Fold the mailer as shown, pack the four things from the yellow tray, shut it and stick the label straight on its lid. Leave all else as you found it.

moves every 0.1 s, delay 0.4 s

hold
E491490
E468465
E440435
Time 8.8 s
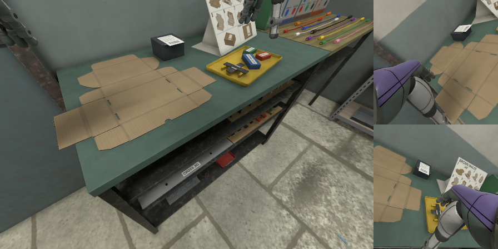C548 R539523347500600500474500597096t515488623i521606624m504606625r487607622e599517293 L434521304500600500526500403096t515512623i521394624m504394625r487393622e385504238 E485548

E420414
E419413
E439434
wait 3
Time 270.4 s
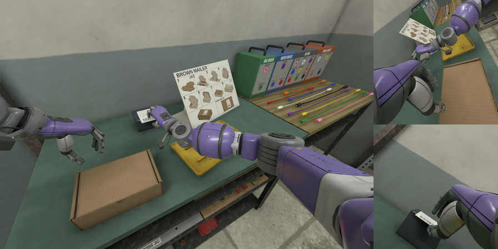C537 R458597389450562561460422548026t515526624i521568625m504567625r487568622e556570313 L431577319500600500441500419034t515477625i521428625m504429625r488428622e386526233 E474537

R498500503
hold
R500500500t500503500i500497500m500498500r500497500
Rt500505500i500495500m500496500r500494500
Rt500505500i500495500m500496500
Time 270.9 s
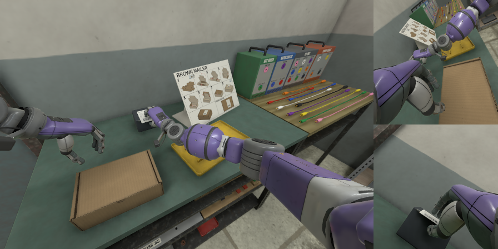C537 R453599395450562561461421548026t515526624i521568625m504567625r487568622e546573312 L431577319500600500441500419034t515477625i521428625m504429625r488428622e386526233 E474537

Rt500505500i500495500m500496500r500494500
Rt500505500i500495500m500496500r500494500
Rt500505500i500494500m500496500r500494500
Rt500505500i500494500m500495500r500494500
Rt500505500i500494500m500495500r500494500
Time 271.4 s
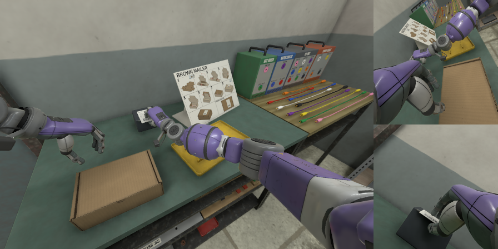C537 R453599395450562561461421548017t515531624i521563626m504563625r487562622e546573312 L431577319500600500441500419034t515477625i521428625m504429625r488428622e386526233 E474537

Rt500505500i500495500m500495500
Rt500500499i500499499m500495500
Rt500500499m500495500
Rt500507498i500494498m500500499r500498499
Rt501512497i499492498m500499498r500498499
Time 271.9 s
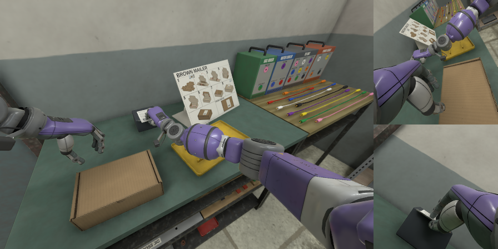C537 R453599395450562561461421548004t515537625i521556626m504556625r487553622e546573312 L431577319500600500441500419034t515477625i521428625m504429625r488428622e386526233 E474537

Rt501516496i499490498m500497498r501497499
R500500501500500500500t501514496i499490497m500496498
R500494500502500502500t501512496
R501487499504500504500r500496498
R502480497507500505500i499489496e507501500
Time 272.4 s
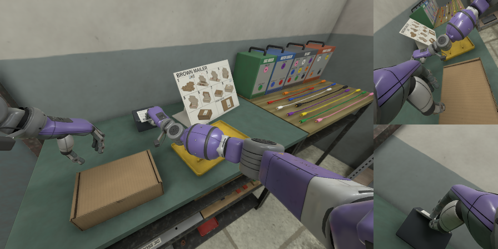C537 R453599395450561561461421547001t515539624i521554626m504555625r487552622e546573312 L431577319500600500441500419034t515477625i521428625m504429625r488428622e386526233 E474537

R504474495508500506500r500499500
R505468493509500508500
R507463492511500509500
R508461490512500510500
R508463490511500509500e512497500
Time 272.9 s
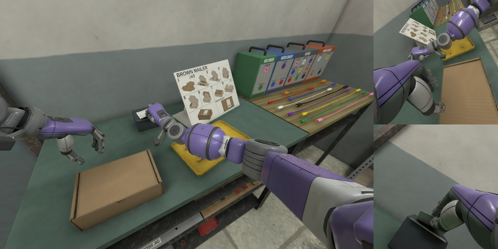C537 R454592394447554565466416542000t515542624i521552626m504554624r488548620e548573311 L431577319500600500441500419034t515477625i521428625m504429625r488428622e386526233 E474537

R505475493508500506500
hold
hold
hold
R501504478499500500500
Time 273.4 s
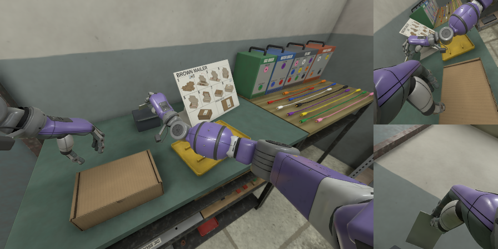C537 R457573390440532573479405525000t515542624i521552626m504554624r488548621e554574311 L431577319500600500441500419034t515477625i521428625m504429625r488428622e386526233 E474537

R502507455498501499500
R502509444498502499500t502509497i499490496m500498500r500499500e523514486
R500507444498502500500e516512488
R498508444498502502500e511514487
R497506443498502503500e506516485
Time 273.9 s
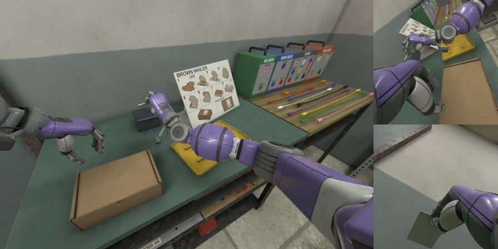C537 R457573384440532573480405525000t515542624i521552626m504554624r488548621e556574310 L431577319500600500441500419034t515477625i521428625m504429625r488428622e386526232 E474537

R496505444499502503500e501518484
R495505443499502504500e497520483
R495505444499502504500e494521482
R495505444498502503500e491522480
R495506443498502503500e490523478
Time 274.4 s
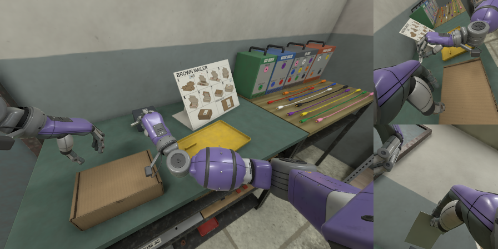C537 R457577355442533575483406529000t515542624i521552626m504555625r488548621e564582303 L431577319500600500441500419034t515477625i521428625m504429625r488428622e386526233 E474537

R496508444499502502500e488523476
R496510445499502502500e488522474
R497510449e488520474
R498507466499501500500e492513482
R499503487
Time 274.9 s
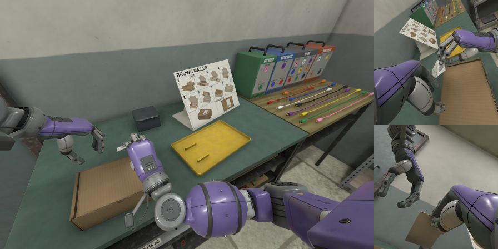C537 R455579326443532576490406532000t515542624i521552626m504555625r488548621e561592293 L431577319500600500441500419034t515477625i521428625m504429625r488428622e386526233 E474537

R499500500500500500500
hold
E501501
E517506
E547516
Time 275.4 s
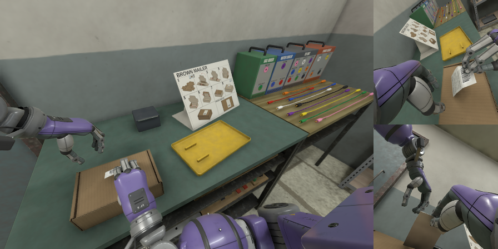C537 R454583309445532577491406533000t515542624i521552626m504555625r488548621e556600283 L431577319500600500441500419034t515477625i521428625m504429625r488428622e386526233 E474537

E582528
E610537
E621541
E614538
E591530
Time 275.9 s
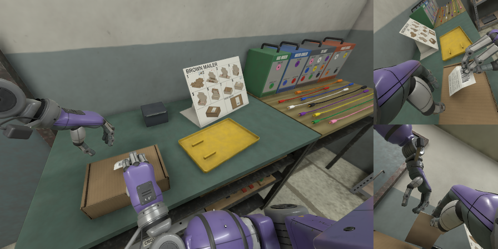C539 R462582314452532582495406534000t515542624i521552626m504555625r488548621e561599278 L440576326500600500434500425034t515477625i521428625m504429625r488428622e387526244 E480538

hold
hold
hold
hold
hold
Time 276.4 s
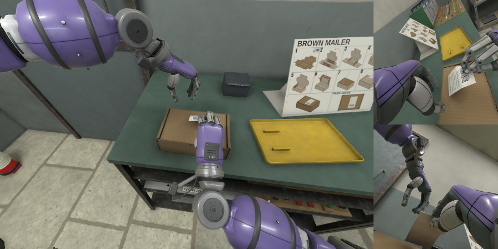C549 R513578322502532595513406532000t515542624i521552626m504555625r488548621e578596239 L500572344500600500404500471034t515477625i521428625m504429625r488428622e412522302 E511549

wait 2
R500500503500502501500 L507504500499503500500
R500501506500504503500 L515508500498506500500
R500501508500505504500 L519510500498508499500
R501501507501504503500 L518510501498508499500
R500503504501503502500 L518510500498507499500
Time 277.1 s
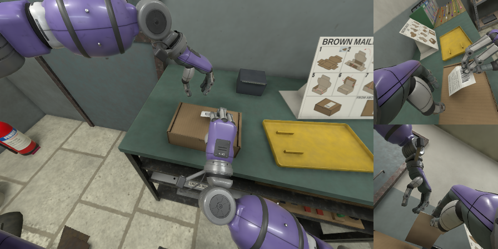C550 R518578322508532594515406531000t515542624i521552626m504555625r488548621e579595235 L507572344500600500403500477034t515478625i521428625m504429625r488428622e417521307 E515550

R500506501 L519509499498507499500
R500507499 L519510499498508499500
R500507498 L517512499498508499500
R499509497 L513514498499505499500
R499511497 L508514497499503499500
